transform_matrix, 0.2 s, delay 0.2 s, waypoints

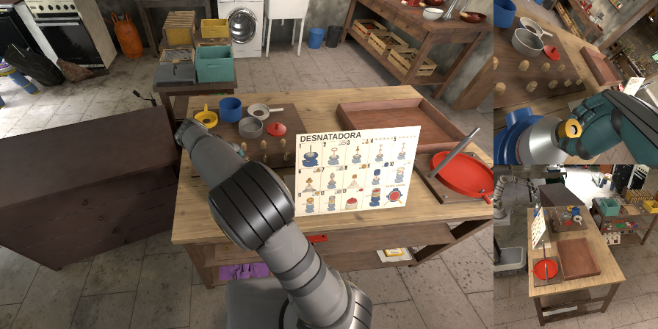R 499 155 196, 0 0 -100, 48 -88 0, 21, tips 13 22 104, 19 56 105, 4 56 105. Base. Head -6 49. Camera 19 153 741, 65 -7 -75, -10 -99 0
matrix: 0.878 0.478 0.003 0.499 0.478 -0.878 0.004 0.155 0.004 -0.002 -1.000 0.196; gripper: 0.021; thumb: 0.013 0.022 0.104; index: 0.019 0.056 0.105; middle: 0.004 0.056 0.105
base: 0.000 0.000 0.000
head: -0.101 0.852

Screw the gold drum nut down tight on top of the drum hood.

matrix: 0.877 0.481 -0.002 0.499 0.481 -0.877 0.000 0.153 -0.001 -0.001 -1.000 0.198; gripper: 0.027; thumb: 0.013 0.019 0.105; index: 0.019 0.059 0.105; middle: 0.004 0.060 0.105
base: 0.000 0.001 0.000
